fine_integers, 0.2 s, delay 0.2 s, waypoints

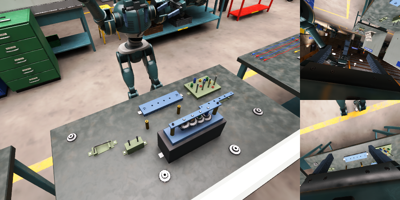R 403 -106 418, 0 0 -100, 0 100 0, 110. L 407 73 439, 4 -97 -25, 100 6 -6, 110. Base. Camera 1333 -426 779, -65 25 -72, 42 91 -6
40320,-10644,41837,23,31411,26,11000,40696,7347,43920,13203,14647,-10879,11000,0,0,0

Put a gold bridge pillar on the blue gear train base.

40316,-10650,41819,27,31412,20,11000,42476,19961,28707,21278,14430,-4025,11000,0,1,0
